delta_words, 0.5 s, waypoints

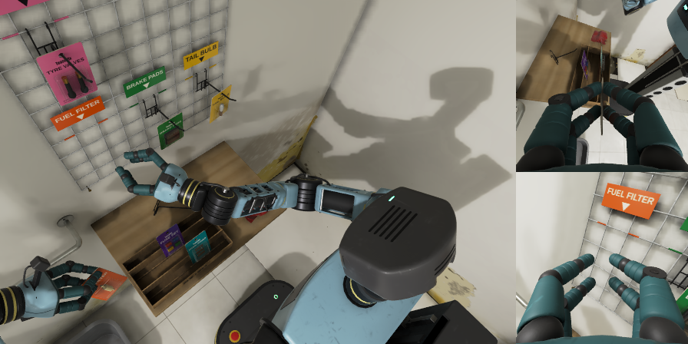R -192 673 382, -93 -3 36, 35 -32 88, 18, tips 19 -17 131, 19 17 131, -19 17 131, -19 -17 131. L -243 770 153, 67 61 43, 69 -28 -67, 0, tips 19 6 130, 19 -6 130, -19 -6 131, -19 5 130. Base. Camera 1818, 12 86 50, 99 -14 0

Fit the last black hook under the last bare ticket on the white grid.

R right 61 down 169 away 20 tipnear 16 ccw 15 tipright 29 close 2t500501500i500499500m500499501r500501501 Lt500487494i500521488m500523486r500480488 B500500500
